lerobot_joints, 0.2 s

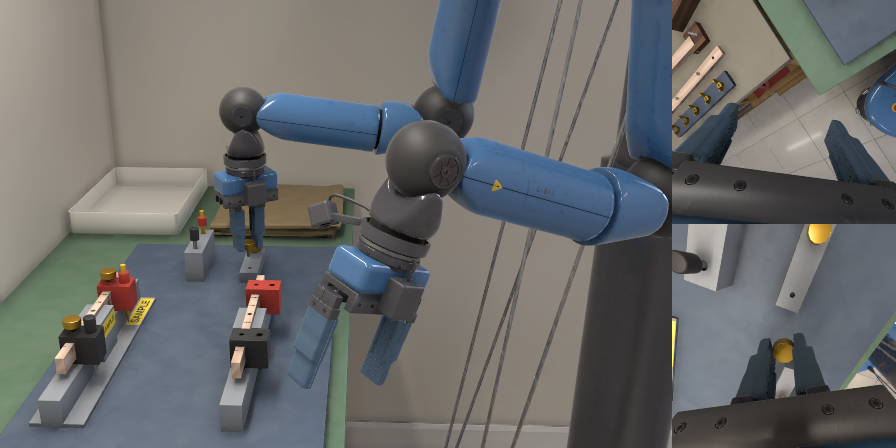R joints 10 2 97 -1 -98 -117, 443 -280 105, 0 -1 -100, -96 -29 0, 22. L joints 10 -15 125 0 -88 107, 411 274 189, 37 7 -93, -82 -45 -36, 94. Torso joints 817. Base. Camera 562 908 597, -21 -91 -36, -98 22 0
{"right_j1.pos": 9.7, "right_j2.pos": 1.7, "right_j3.pos": 96.6, "right_j4.pos": -0.5, "right_j5.pos": -98.1, "right_j6.pos": -116.5, "right_grip.pos": 24, "left_j1.pos": 10.1, "left_j2.pos": -15.2, "left_j3.pos": 125.2, "left_j4.pos": 0.0, "left_j5.pos": -87.7, "left_j6.pos": 107.3, "left_grip.pos": 100, "t1.pos": 817.0, "forward.pos": 0.0, "left.pos": 0.0, "turn_left.pos": 0.0}

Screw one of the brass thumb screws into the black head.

{"right_j1.pos": 2.4, "right_j2.pos": 2.6, "right_j3.pos": 99.7, "right_j4.pos": -0.3, "right_j5.pos": -102.6, "right_j6.pos": -123.7, "right_grip.pos": 0, "left_j1.pos": 10.0, "left_j2.pos": -15.2, "left_j3.pos": 125.2, "left_j4.pos": 0.0, "left_j5.pos": -87.8, "left_j6.pos": 107.4, "left_grip.pos": 100, "t1.pos": 817.0, "forward.pos": 0.0, "left.pos": 0.0, "turn_left.pos": 0.0}
